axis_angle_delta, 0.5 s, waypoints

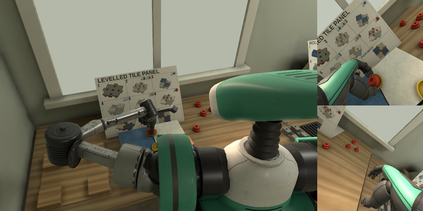R 440 -275 156, 0 1 -100, 99 10 0, 64, tips 15 7 124, 24 86 126, 7 87 125, -10 41 66, -22 39 59. L 475 251 85, 0 -1 -100, -99 -11 0, 36, tips 15 -22 124, 24 -72 126, 6 -72 125, -10 -40 66, -21 -39 60. Base. Camera -300 258 798, 80 -5 -60, -6 -100 0

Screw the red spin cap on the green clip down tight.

right position: 0.0 0.0 0.0; gripper: 6.5; thumb: 0.0 0.0 0.0; index: 0.0 0.0 0.0; middle: 0.0 0.0 0.0; ring: 0.0 0.0 -0.1; little: 0.0 0.0 0.0
left position: 0.1 0.0 0.1; rotation: 0.00 0.00 1.00 61.6; thumb: 0.0 0.0 0.0; index: 0.0 0.0 0.0; middle: 0.0 0.1 0.0; ring: 0.0 0.0 -0.1; little: 0.0 0.0 0.0
base: 0.0 0.0 0.0
